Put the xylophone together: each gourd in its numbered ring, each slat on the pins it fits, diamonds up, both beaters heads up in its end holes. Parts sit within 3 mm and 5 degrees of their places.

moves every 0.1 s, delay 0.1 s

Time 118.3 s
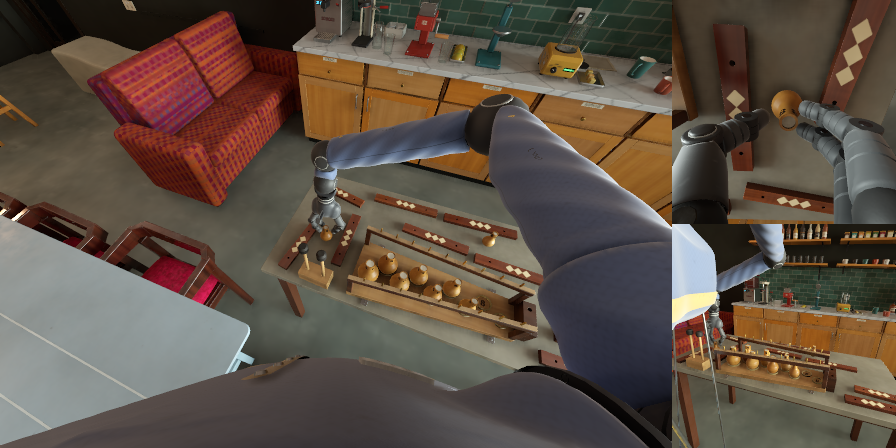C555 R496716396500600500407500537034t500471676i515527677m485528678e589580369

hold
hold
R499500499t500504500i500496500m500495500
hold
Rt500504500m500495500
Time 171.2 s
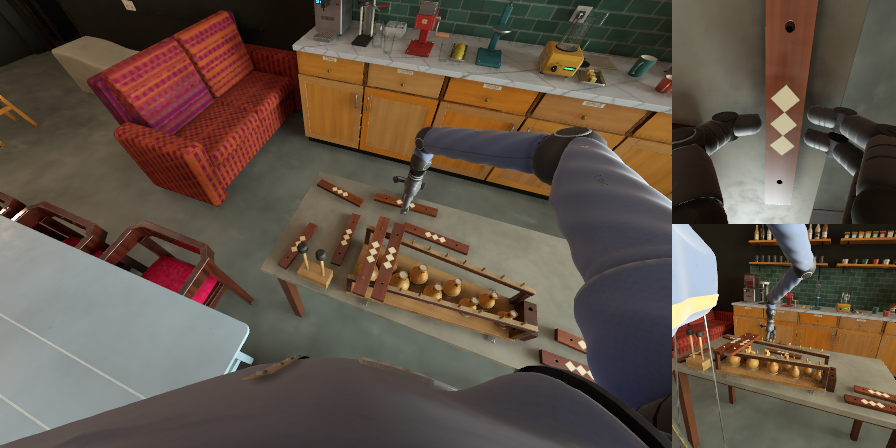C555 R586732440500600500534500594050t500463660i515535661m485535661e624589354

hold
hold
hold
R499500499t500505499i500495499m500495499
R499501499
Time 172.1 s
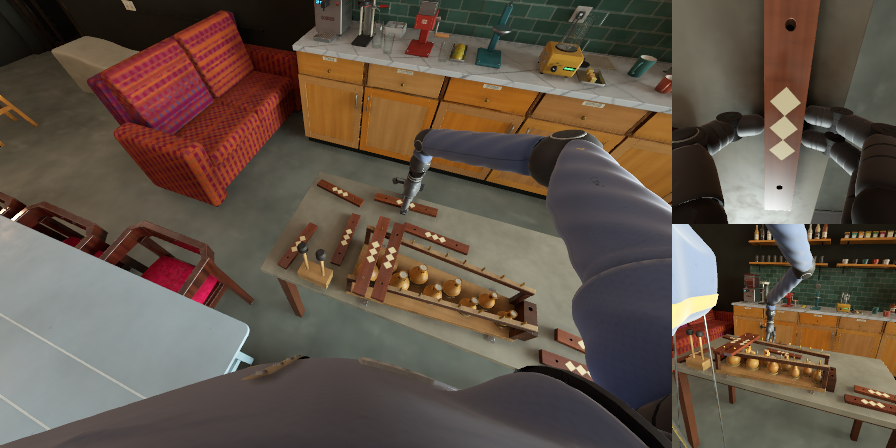C555 R586733440500600500534500594040t500467659i515530660m485530660e624590354

Rt500506498i500498499m500498499
Rt500510496i500495497m500495497
Rt500513495i500492497m500492497
Rt500511496i500492497
Rt500511496i500491497m500491497
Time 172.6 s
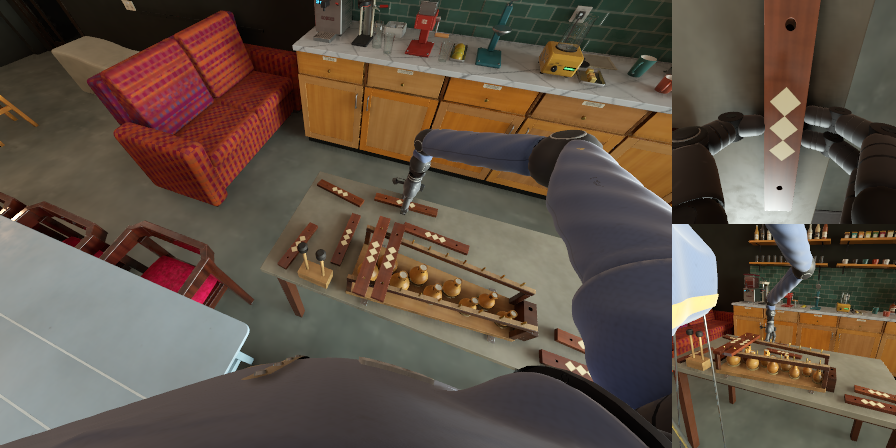C555 R586733440500600500534500594037t500470658i515529659m485529659e624590354

R500498499
R499491499
R499481498e503490501
R498466497e509481501
R498454495e515475498
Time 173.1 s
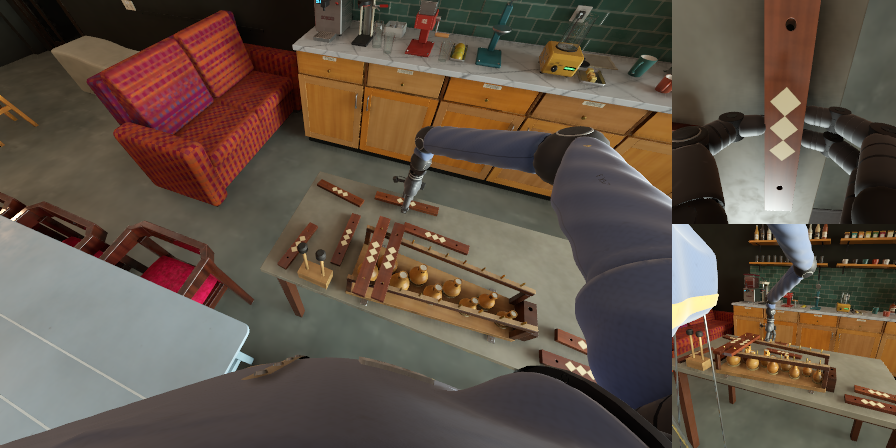C555 R585727439500600500534500594037t500470658i515529659m485529659e627586353

R497446490e520472496
R496445484e521472495
R494447477e523473492
R493451472e524476489
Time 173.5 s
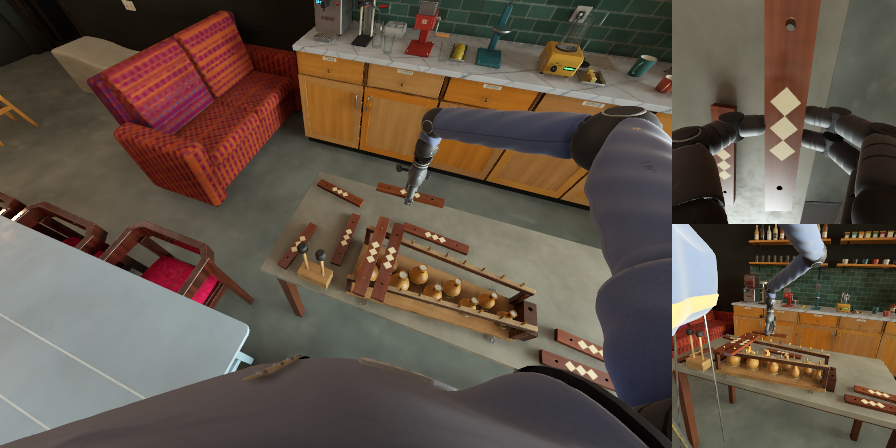C555 R585709435501600501534499594037t500470658i515529659m485529659e635576351

R492460469499496500500e521480489
R492470470499491500500e516486491
R492479475499486500500e512490492
R494485478499482500500e510490493
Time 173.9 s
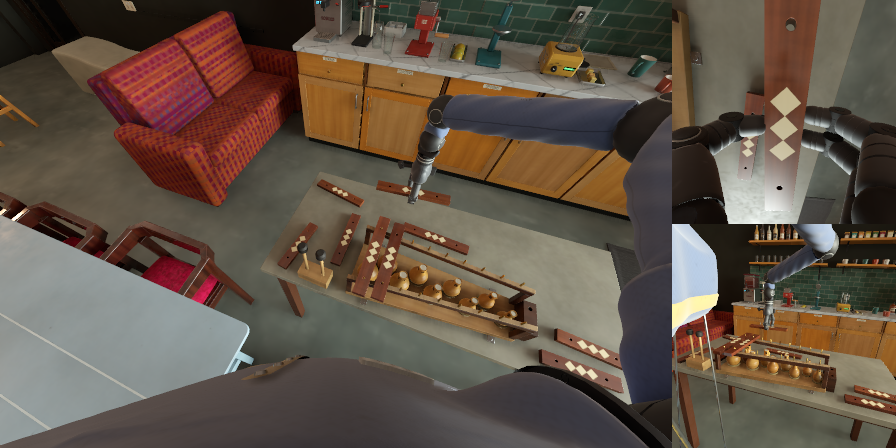C555 R581694422501600501524499597037t500470658i515529659m485529659e647566345

R494488478499481500500e508490495
R494489476499481500500e508491495
R494489473499481500500e509491494
R493489472499480500500
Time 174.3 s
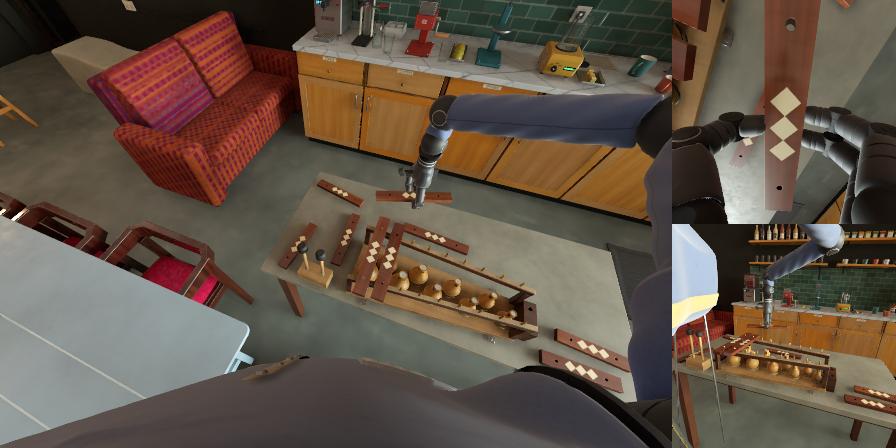C555 R580689412500600501496499600037t500470658i515529659m485529659e652560342

R492492469499480500500
R492493467499481500500
R491493464499481500500
R490495460500481500500e510497491
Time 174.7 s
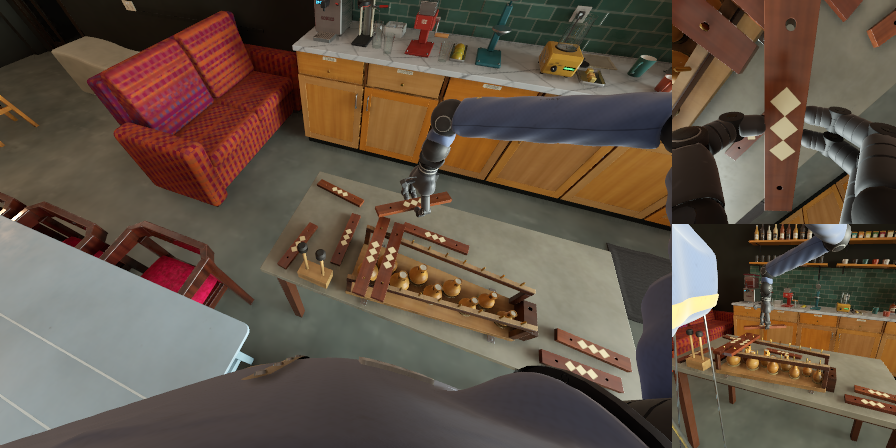C555 R577687401500600501471500596037t500470658i515529659m485529659e655559339

R490496459500481500500e510495491
R490496458499481500500
R489496459499481500500
R489496459499481500500
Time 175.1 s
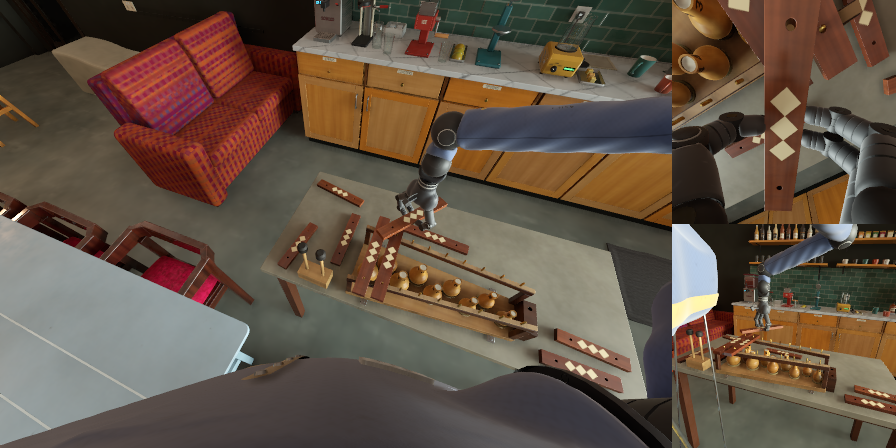C555 R573686384500600501446499584037t500470658i515529659m485529659e659557336

R490497458499481500500e507499493
R490497458499481500500e508497493
R490496458500481500500
R490495459500481500500
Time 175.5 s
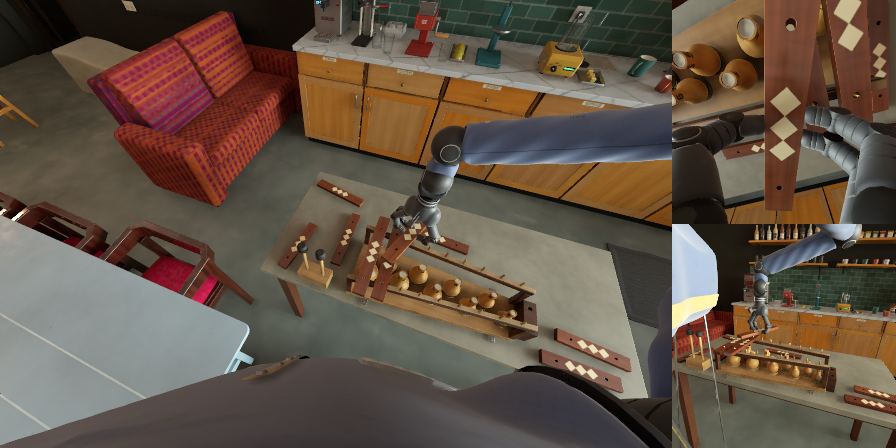C555 R569685367500600500425499566037t500470658i515529659m485529659e662556333

R490497458499481500500
R490497460499481500500e502501497
R492498469499485500500
R494500479500489500500
